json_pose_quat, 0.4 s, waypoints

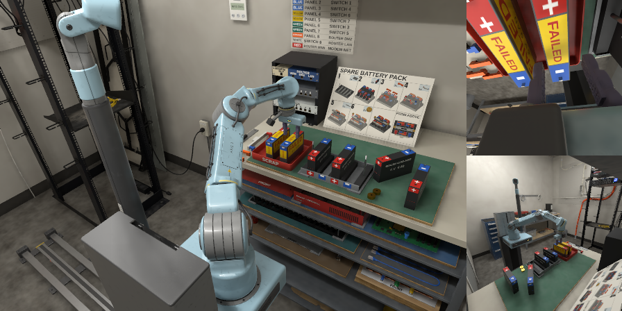R 702 186 140, 0 0 -100, -1 -100 0, 45. Base. Camera -372 -425 836, 64 55 -54, 60 -79 -9
{"arm": {"position": [0.702, 0.186, 0.140], "rotation": [0.002, 1.000, -0.003, 0.000], "gripper": 0.045}, "base": [0.000, 0.000, 0.000]}

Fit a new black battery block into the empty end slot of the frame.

{"arm": {"position": [0.708, 0.139, 0.160], "rotation": [0.000, 0.978, -0.207, -0.013], "gripper": 0.032}}
